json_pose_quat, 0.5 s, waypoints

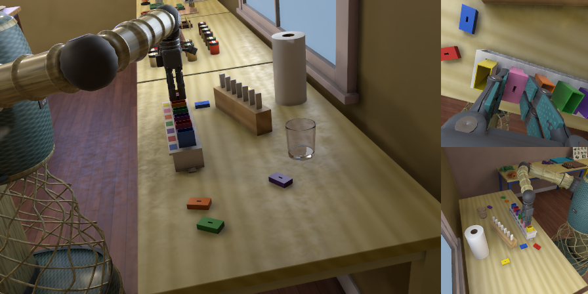R 631 7 117, -1 0 -100, 16 -99 0, 30. Camera 802 -1383 604, -3 89 -45, 99 -2 -11
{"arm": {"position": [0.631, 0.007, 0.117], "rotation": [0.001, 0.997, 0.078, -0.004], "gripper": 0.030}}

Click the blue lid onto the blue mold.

{"arm": {"position": [0.631, 0.007, 0.115], "rotation": [0.001, 0.997, 0.078, -0.003], "gripper": 0.044}}
